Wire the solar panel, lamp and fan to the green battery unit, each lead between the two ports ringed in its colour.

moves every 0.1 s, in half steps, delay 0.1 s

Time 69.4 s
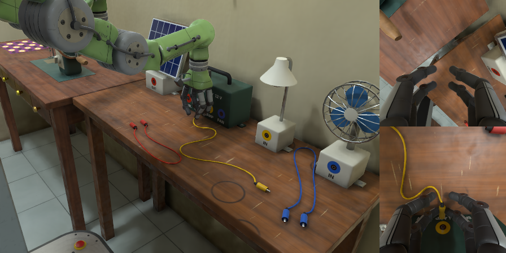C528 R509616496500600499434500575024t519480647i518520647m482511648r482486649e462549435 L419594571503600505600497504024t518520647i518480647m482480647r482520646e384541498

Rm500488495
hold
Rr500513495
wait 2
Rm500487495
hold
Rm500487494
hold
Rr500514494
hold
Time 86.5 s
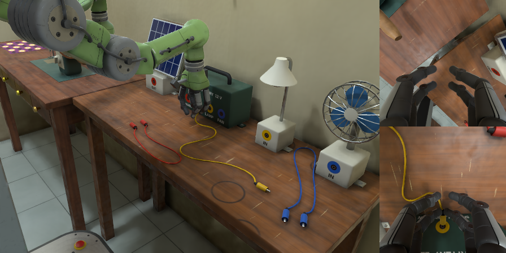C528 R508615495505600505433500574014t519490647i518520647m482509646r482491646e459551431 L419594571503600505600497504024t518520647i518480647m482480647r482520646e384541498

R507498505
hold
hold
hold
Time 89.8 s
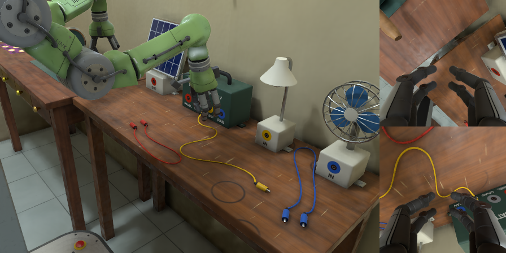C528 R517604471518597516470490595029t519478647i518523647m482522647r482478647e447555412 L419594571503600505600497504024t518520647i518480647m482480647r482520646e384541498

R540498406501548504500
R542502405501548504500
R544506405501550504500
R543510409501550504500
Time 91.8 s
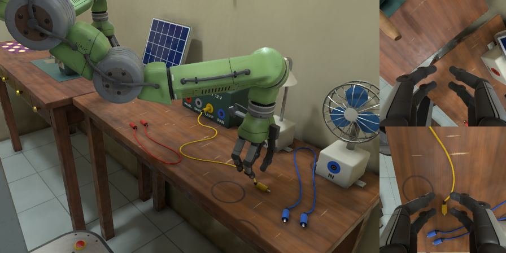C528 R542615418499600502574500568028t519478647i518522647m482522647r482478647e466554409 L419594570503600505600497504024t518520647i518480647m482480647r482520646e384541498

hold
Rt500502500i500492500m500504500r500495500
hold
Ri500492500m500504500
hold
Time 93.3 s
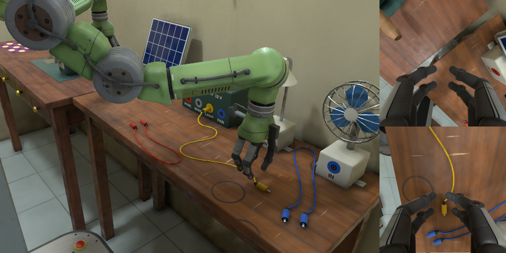C528 R542615418499600502574500568017t519480647i518513647m482526647r482474647e466554409 L419594570503600505600497504024t518520647i518480647m482480647r482520646e384541498

R498498499
hold
R500502500500498500500
R499516502500494500500
R499530502501490503500
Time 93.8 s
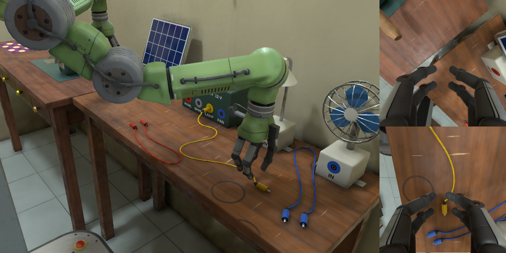C528 R542615418499600502573500569017t519480647i518513647m482526647r482474647e466554409 L419594570503600505600497504024t518520647i518480647m482480647r482520646e384541498

R500534500
R500528500
R498522499
R498514499
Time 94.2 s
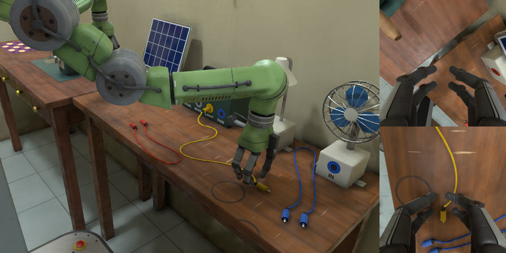C528 R542622418497600502570501571017t519480647i518513647m482526647r482474647e467555409 L419594570503600505600497504024t518520647i518480647m482480647r482520646e384541498

hold
hold
hold
Rm500495502r500505502
Rm500493500r500508500
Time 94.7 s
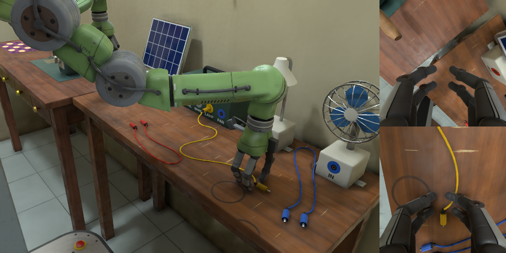C528 R542624418497600502570500571017t519480647i518513647m482526647r482474647e467556409 L419594570503600505600497504024t518520647i518480647m482480647r482520646e384541498

Rm500492500r500508500
Rm500490498r500510498
Rm500491498r500510498
Rm500491498r500509498
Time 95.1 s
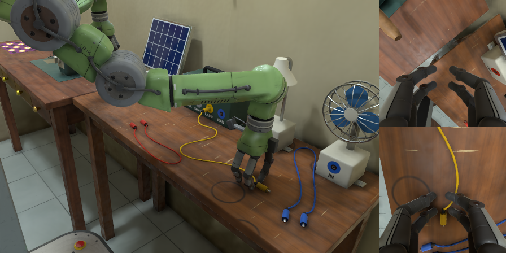C528 R542624418497600502570500571017t519480647i518513647m482518647r482482647e467556409 L419594570503600505600497504024t518520647i518480647m482480647r482520646e384541498

Rm500491498r500509498
Rm500492498r500508498
Rm500494499r500507498
Rm500493499r500509498
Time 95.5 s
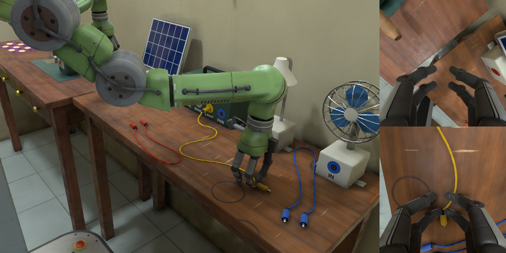C528 R542624418497600502570500571017t519480647i518513647m482509645r482491646e467556409 L419594570503600505600497504024t518520647i518480647m482480647r482520646e384541498

Rm500491498r500509497
Rm500490497r500510497
Rm500488495r500511495
R498498499r500512494
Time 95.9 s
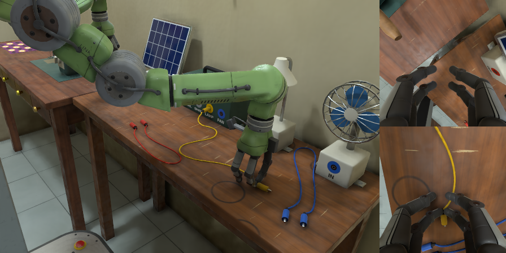C528 R542624418497600502570500571017t519480647i518513647m482509647r482492646e467556409 L419594570503600505600497504024t518520647i518480647m482480647r482520646e384541498

R498494499
R499486497
R499480497
R499472504500494494500m500497498r500499500
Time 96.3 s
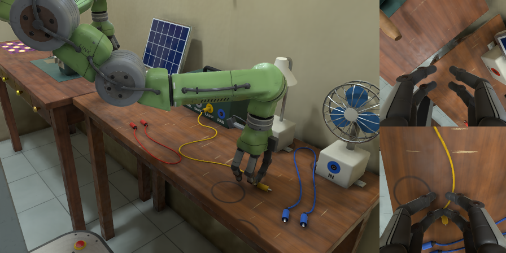C528 R542622418497600502570500571017t519480647i518513647m482506645r482496644e467555409 L419594570503600505600497504024t518520647i518480647m482480647r482520646e384541498

R495464509496482486500m500498498
R492460516496468482500m500498499
R494476517496474488500r500502500
hold
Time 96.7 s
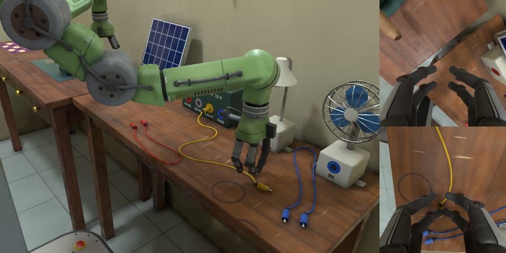C528 R542615420506600501560496580017t519480647i518513647m482507645r482493645e462555409 L419594570503600505600497504024t518520647i518480647m482480647r482520646e384541498

R500500500500498500500
hold
hold
hold
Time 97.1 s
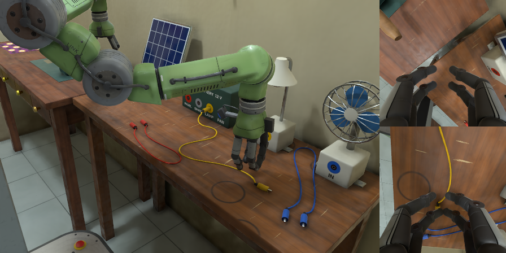C528 R542614421508600500556496583017t519480647i518513647m482507646r482494645e461556409 L419594570503600505600497504024t518520647i518480647m482480647r482520646e384541498

R498494487501502504500t500501499i500506500m500511501r500488501
R501494473503504510500t500500499i500507500m500513501r500486501
R505498474504504514500
R503504480503504516500t500499500
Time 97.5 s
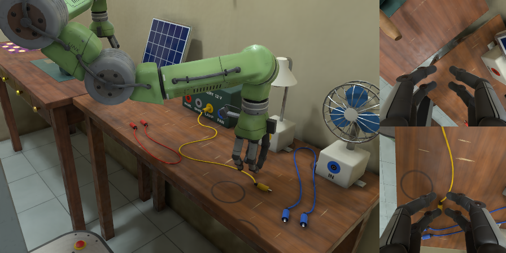C528 R542614418504600501557497582020t519481646i518516646m482514646r482487646e463555409 L419594570503600505600497504024t518520647i518480647m482480647r482520646e384541498

hold
R499500497501502503500
hold
hold
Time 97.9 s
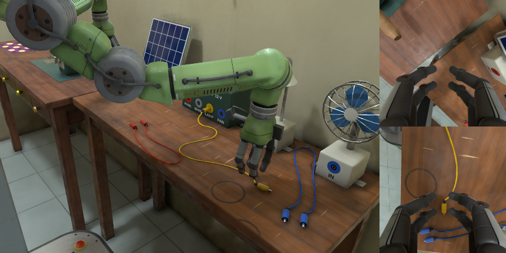C528 R543615416497600503559500581024t519480646i518520647m482520647r482480646e467553408 L419594570503600505600497504024t518520647i518480647m482480647r482520646e384541498

R495518502500494500500t500504500i500496500m500495500r500504500
R494536506499488502500
R496538505t500502500i500499500m500499500r500501500
R499530502t500503499i500494498m500494498r500505498
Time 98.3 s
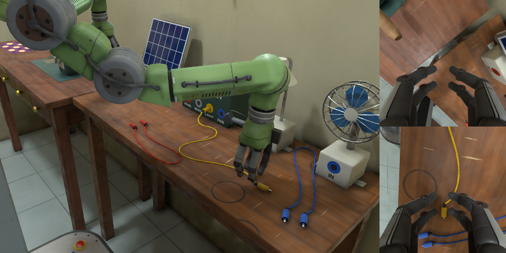C528 R542620416496600502555501583018t519483646i518517647m482516647r482483646e468554409 L419594570503600505600497504024t518520647i518480647m482480647r482520646e384541498

R498524499t500501500i500499500m500499500r500502500
R498516499t500502500i500496499m500495499r500504499
R498508499t500505498i500493497m500492497r500507498
Rt500508497i500488495m500488495r500512496
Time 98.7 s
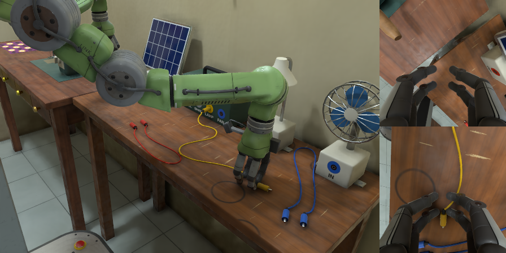C528 R542624417496600502555500584013t519485646i518514646m482513646r482486646e468555409 L419594570503600505600497504024t518520647i518480647m482480647r482520646e384541498

Rt500499501i500503501m500504501r500498501
Rm500508503r500495502
Rm500509504r500493503
Rm500508503r500494503
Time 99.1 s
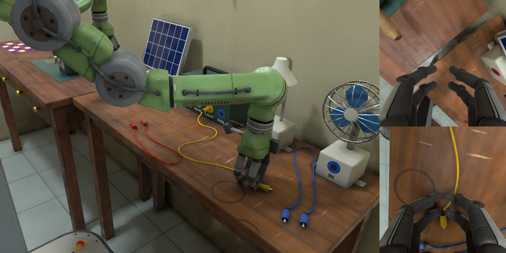C528 R542624417496600502555500583012t519486646i518513646m482512645r482488645e468555409 L419594570503600505600497504024t518520647i518480647m482480647r482520646e384541498

Rr500494503
Rm500507502r500495502
hold
Rt500505500i500496501m500497501r500504501
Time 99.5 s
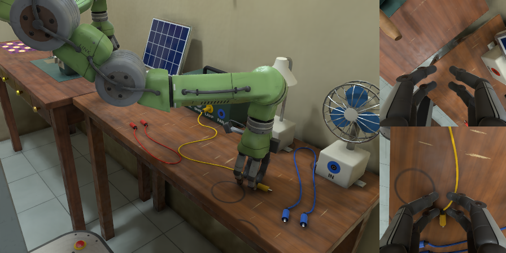C528 R542624417497600502555500583015t519485647i518515646m482516646r482485647e467555409 L419594570503600505600497504024t518520647i518480647m482480647r482520646e384541498

R496504501m500496500r500505500
Ri500495500m500495500
R496504501t500502499m500496498r500504498
Rt500505498i500492497m500491497r500509497
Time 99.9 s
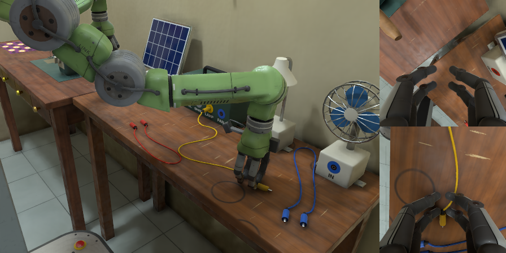C528 R542624417497600502555500583006t519490647i518511647m482513647r482489647e467556409 L419594570503600505600497504024t518520647i518480647m482480647r482520646e384541498

Rt500509497i500488495m500487495r500513495
Rt500508497i500488495m500487495r500513495
Ri500491496
Rt500496501i500503502m500500501r500499501
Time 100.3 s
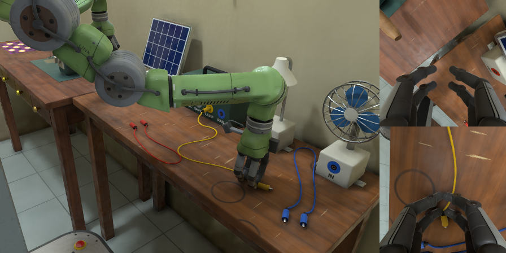C528 R541624417496600502555500583000t519494645i518506645m482510646r482491646e467556409 L419594570503600505600497504024t518520647i518480647m482480647r482520646e384541498

hold
R498496499
R498492499m500499501r500499501
R498484499i500501500
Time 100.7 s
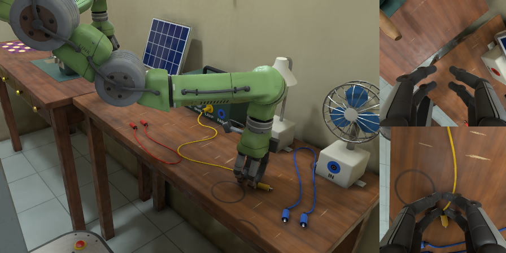C528 R541624417496600502555501584002t519490646i518509647m482511647r482490647e467555409 L419594570503600505600497504024t518520647i518480647m482480647r482520646e384541498

R498476499499498497500m500498500
R496466505498490489500m500498500r500501500
R495458515497476480500
R491458533496456475500m500500499r500501499
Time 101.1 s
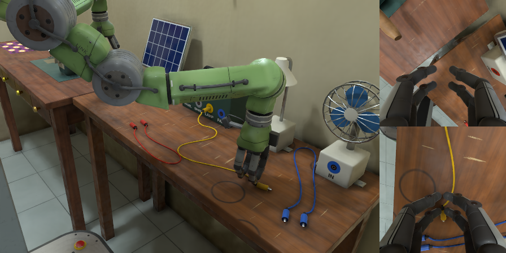C528 R541618418502600501550498587003t519490646i518509647m482509647r482490647e462555409 L419594570503600505600497504024t518520647i518480647m482480647r482520646e384541498

R490464552496436475500
R493476563495426483500
R495488568492424493500
R501498570482428498500
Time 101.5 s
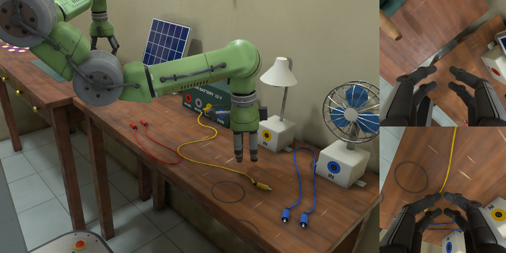C528 R540612428516599502510497599003t519490646i518509647m482509646r482491646e455556410 L419594570503600505600497504024t518520647i518480647m482480647r482520646e384541498

R503506569469432498500
R508514562453444496500
R510516550443458493500
R508514537448472490500
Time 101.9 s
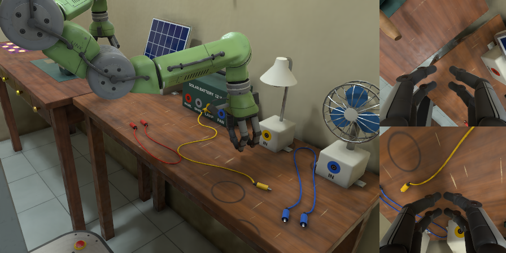C528 R541613442520597486461521590003t519490646i518509647m482509646r482491646e460554416 L419594570503600505600497504024t518520647i518480647m482480647r482520646e384541498

R509510522461484490500
R506504508479494495500
R500500500
hold
